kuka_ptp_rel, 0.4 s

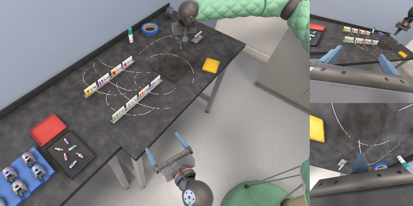R joints 96 84 -92 106 74 -94 93, 671 -683 149, 10 -29 -95, 95 32 0, 0. L joints 60 38 -70 127 23 -37 -128, 691 -96 156, 56 -80 -21, -80 -59 8, 110. Torso joints 561. Camera 675 193 826, 9 -56 -82, -99 -14 -1

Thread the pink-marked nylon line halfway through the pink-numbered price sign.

R: PTP_REL {A1 2.27, A2 -6.14, A3 3.25, A4 -12.00, A5 0.79, A6 -2.89, A7 -9.42}
R: GRIP(0.1)
L: PTP_REL {A1 -0.07, A2 0.04, A3 0.02, A4 0.04, A5 -0.08, A6 0.01, A7 0.02}
